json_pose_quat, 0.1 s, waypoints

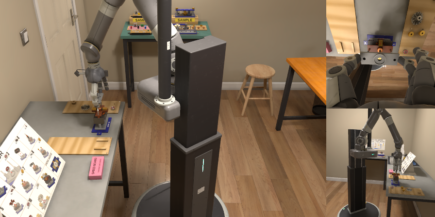R 383 272 1008, 1 -1 -100, 81 -59 1, 101, tips 0 -66 176, 30 96 176, 0 58 178, -30 95 176. Base. Camera -1010 834 1863, 69 -49 -54, -58 -82 -1
{"arm": {"position": [0.383, 0.272, 1.008], "rotation": [0.006, 0.892, 0.453, 0.004], "gripper": 0.101, "thumb": [0.000, -0.066, 0.176], "index": [0.030, 0.096, 0.176], "middle": [0.000, 0.058, 0.178], "ring": [-0.030, 0.095, 0.176]}, "base": [0.000, 0.000, 0.000]}

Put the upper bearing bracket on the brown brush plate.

{"arm": {"position": [0.384, 0.272, 1.001], "rotation": [0.008, 0.890, 0.456, 0.003], "gripper": 0.086, "thumb": [0.000, -0.055, 0.177], "middle": [0.000, 0.041, 0.177]}}
